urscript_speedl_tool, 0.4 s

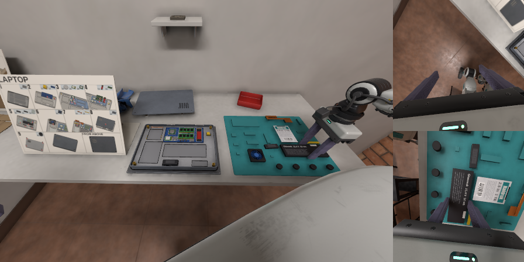R 450 449 319, 0 100 0, 2 0 100, 58. L -412 275 10, 0 100 0, 66 0 75, 128. Base. Head -24 47. Camera 1273, 0 73 68, 100 0 0

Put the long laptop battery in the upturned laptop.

speedl(in_tool([0.061, -0.002, -0.086, 0.00, 0.00, 0.00]), a=5) # right
rq_move(160) # right
speedl(in_tool([0.000, 0.000, 0.000, 0.00, 0.00, 0.00]), a=5) # left
rq_move(0) # left
set_base([0.000, 0.000, 0.000])
set_head([0.00, 0.00])
